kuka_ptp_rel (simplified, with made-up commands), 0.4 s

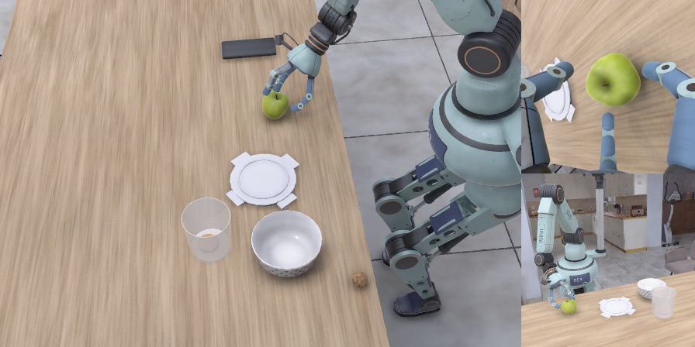R joints 33 29 129 105 43 23, 431 -132 820, 61 31 -72, -65 -31 -69, 86, tips 0 -52 147, 44 26 147, -43 25 146. Torso joints 212. Camera 538 1136 2040, -2 -64 -77, -100 8 -4

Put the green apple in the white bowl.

PTP_REL {A1 -2.37, A2 3.75, A3 -2.31, A4 3.95, A5 -0.37, A6 -2.39}
GRIP(73.3)
SET_thumb({thumb_x 0.0, thumb_y 6.4, thumb_z 0.0})
SET_index({index_x -4.1, index_y -3.3, index_z 0.0})
SET_middle({middle_x 4.3, middle_y -2.1, middle_z 0.0})
